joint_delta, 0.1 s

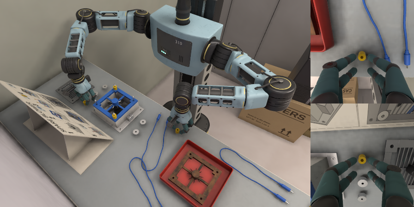R joints 101 51 -104 95 -83 84 -47, 506 -245 25, 0 0 -100, 1 -100 0, 23, tips 19 -19 131, 19 20 132, -19 21 131, -19 -21 131. L joints 115 66 -116 133 -84 81 -25, 354 217 24, 0 0 -100, 0 -100 0, 24, tips 18 19 131, 19 -21 131, -19 -20 131, -19 21 131. Torso joints 605. Base. Camera 786 460 806, -47 -41 -78, -63 78 -3

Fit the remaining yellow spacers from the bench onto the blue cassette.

R488502499503490490502490t500504499i500493498m500493498r500507498 L492500489502484487502488t500497499i500506498m500507498r500494498 B500500500
